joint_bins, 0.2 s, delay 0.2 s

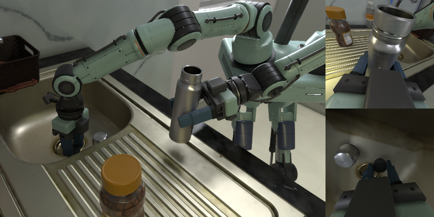R joints 46 61 -47 48 46 57 -147, 206 -722 691, 4 -8 -100, 90 -43 7, 37. L joints -35 69 23 85 -30 -21 -21, 285 -437 889, 18 -94 -30, -98 -19 0, 59. Torso joints 290. Camera 740 -529 1235, -80 9 -59, 7 100 7

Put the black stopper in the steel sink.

128 128 128 128 128 128 128 4 128 128 128 128 128 128 128 135 128
